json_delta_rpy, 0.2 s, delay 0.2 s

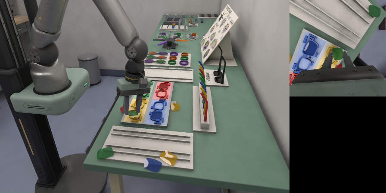R 440 -141 54, -10 -11 -99, -81 -57 15, 34. Camera 622 -803 522, -17 84 -51, 98 18 -3

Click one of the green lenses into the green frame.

{"arm": {"position": {"x": 0.1, "y": 48.0, "z": -0.2}, "rotation": {"roll": 2.4, "pitch": -0.9, "yaw": -6.4}, "grip": 0.29}}
